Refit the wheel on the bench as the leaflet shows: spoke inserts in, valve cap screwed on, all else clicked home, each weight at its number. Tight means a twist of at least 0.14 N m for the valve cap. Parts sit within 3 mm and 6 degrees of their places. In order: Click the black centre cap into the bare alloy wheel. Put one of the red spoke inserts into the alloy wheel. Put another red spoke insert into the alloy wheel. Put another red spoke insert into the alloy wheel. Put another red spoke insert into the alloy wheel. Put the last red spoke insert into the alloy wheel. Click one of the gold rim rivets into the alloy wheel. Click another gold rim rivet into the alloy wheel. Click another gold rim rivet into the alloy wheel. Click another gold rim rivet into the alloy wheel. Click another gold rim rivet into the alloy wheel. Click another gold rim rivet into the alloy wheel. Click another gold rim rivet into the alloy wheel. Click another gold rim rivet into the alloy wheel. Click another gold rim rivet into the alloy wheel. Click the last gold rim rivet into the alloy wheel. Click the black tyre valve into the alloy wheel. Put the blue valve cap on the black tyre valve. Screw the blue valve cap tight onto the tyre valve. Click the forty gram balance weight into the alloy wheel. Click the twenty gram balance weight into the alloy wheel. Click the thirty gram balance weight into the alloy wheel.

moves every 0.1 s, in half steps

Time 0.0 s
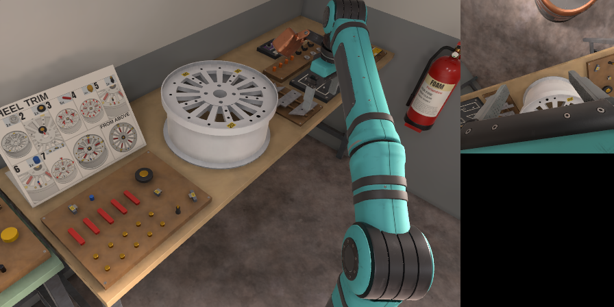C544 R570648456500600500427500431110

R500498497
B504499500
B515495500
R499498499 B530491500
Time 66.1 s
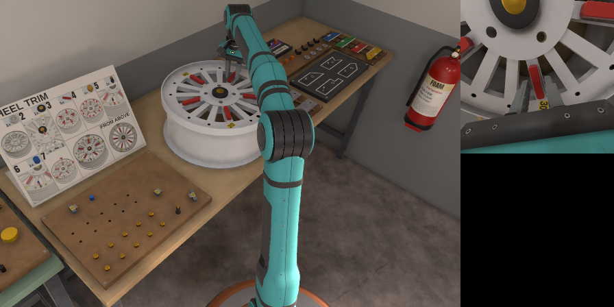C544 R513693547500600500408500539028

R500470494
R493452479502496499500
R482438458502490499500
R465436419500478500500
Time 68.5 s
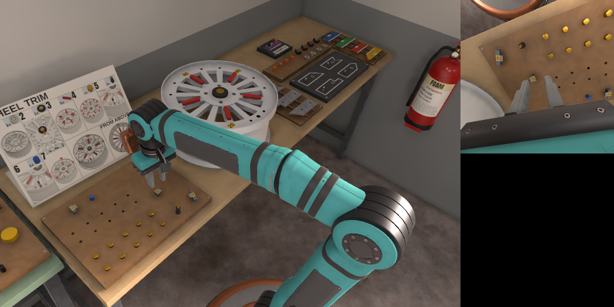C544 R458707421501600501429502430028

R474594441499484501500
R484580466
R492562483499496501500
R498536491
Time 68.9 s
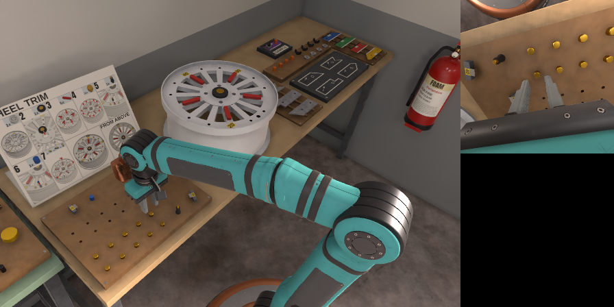C544 R455723413501600501434501425028

hold
R502502499498500501500
hold
hold
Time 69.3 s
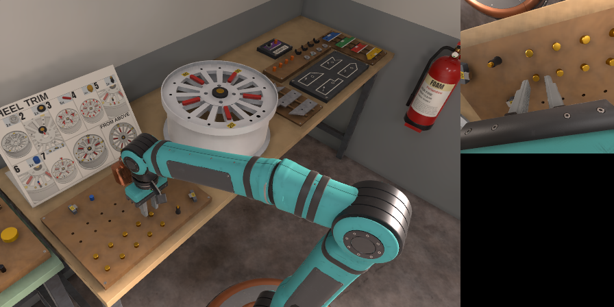C544 R455725413500600500435500424028

R503514500
R504526502
R504532502
R501524502
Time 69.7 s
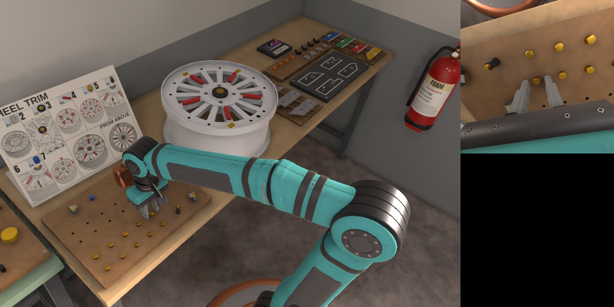C544 R455729413500600500435500424028

R502514499
R502504499500500500472
hold
hold
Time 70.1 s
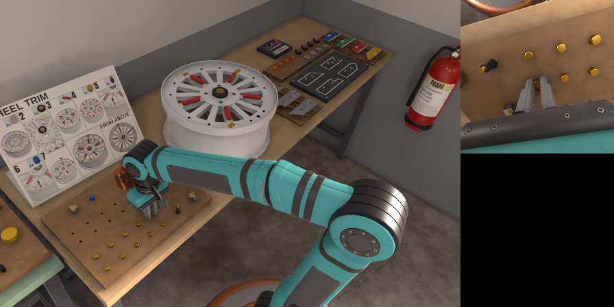C544 R455731413500600500435500424012

hold
hold
R502486499
R501470502
R505446512
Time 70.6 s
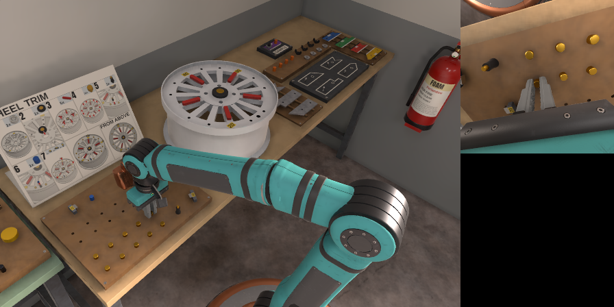C544 R455729413500600500435500424011

R511426528
R520404557
R529392583
R535388605
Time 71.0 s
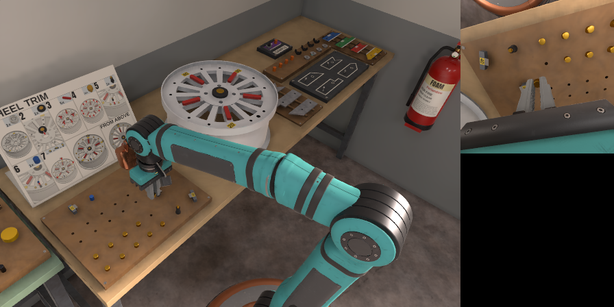C544 R458713422500600500435500424011

R538392618
R542398628
R544404634
R547412637
